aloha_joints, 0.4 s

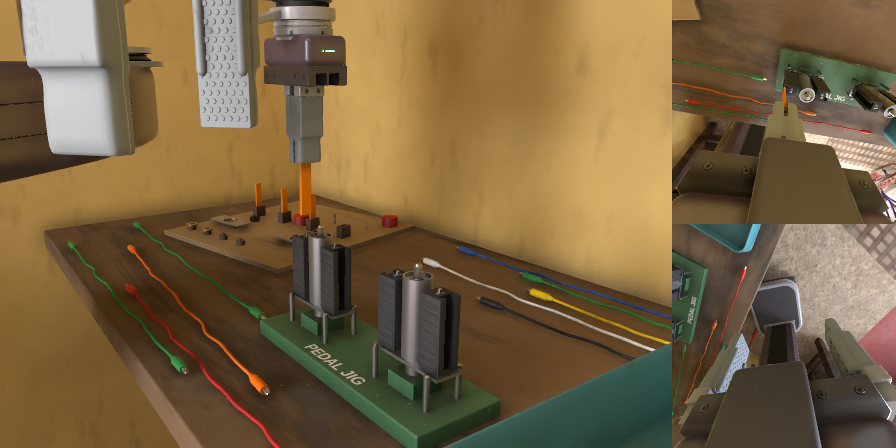R joints -16 -7 35 114 0 39 16, 331 -114 288, 0 0 -100, 0 -100 0, 94. L joints 27 0 31 135 -3 14 27, 246 288 214, -1 1 -100, 78 -63 -2, 3. Torso joints 833. Base. Camera 470 -338 304, -28 93 -25, 96 29 -1
[0.477, 0.007, 0.544, 2.352, -0.058, 0.244, 0.469, 0.03, -0.274, -0.130, 0.606, 1.981, -0.003, 0.686, 0.277, 1.00, 0.833, 0.000, 0.000, 0.000]

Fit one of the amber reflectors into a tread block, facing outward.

[0.458, 0.028, 0.571, 2.359, -0.014, 0.186, 0.442, 0.00, -0.272, -0.133, 0.605, 1.982, -0.001, 0.689, 0.272, 1.00, 0.832, 0.000, 0.000, 0.000]
